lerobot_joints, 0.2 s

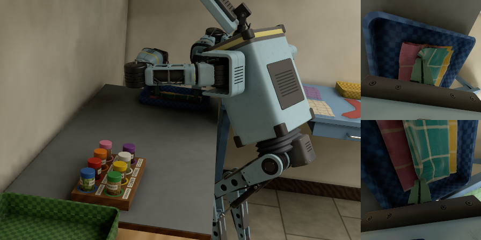R joints 130 -2 -100 117 -89 98 -94, 331 4 46, 19 -31 -93, 49 -79 36, 2. L joints 112 42 -83 116 -103 73 -75, 499 104 49, 20 -31 -93, 48 -80 37, 2. Torso joints 336. Base. Camera -838 1791 720, 54 -77 -35, -79 -60 11
{"right_j1.pos": 129.7, "right_j2.pos": -2.0, "right_j3.pos": -100.3, "right_j4.pos": 116.8, "right_j5.pos": -88.9, "right_j6.pos": 98.4, "right_j7.pos": -94.0, "right_grip.pos": 2, "left_j1.pos": 112.3, "left_j2.pos": 41.9, "left_j3.pos": -83.1, "left_j4.pos": 115.9, "left_j5.pos": -102.6, "left_j6.pos": 73.0, "left_j7.pos": -75.0, "left_grip.pos": 2, "t1.pos": 336.2, "forward.pos": 0.0, "left.pos": 0.0, "turn_left.pos": 0.0}

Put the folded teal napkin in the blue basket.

{"right_j1.pos": 129.5, "right_j2.pos": -2.6, "right_j3.pos": -100.6, "right_j4.pos": 116.7, "right_j5.pos": -89.1, "right_j6.pos": 98.5, "right_j7.pos": -93.4, "right_grip.pos": 3, "left_j1.pos": 111.8, "left_j2.pos": 42.7, "left_j3.pos": -83.1, "left_j4.pos": 116.6, "left_j5.pos": -103.2, "left_j6.pos": 72.2, "left_j7.pos": -75.0, "left_grip.pos": 3, "t1.pos": 336.2, "forward.pos": -0.1, "left.pos": 0.0, "turn_left.pos": 0.0}
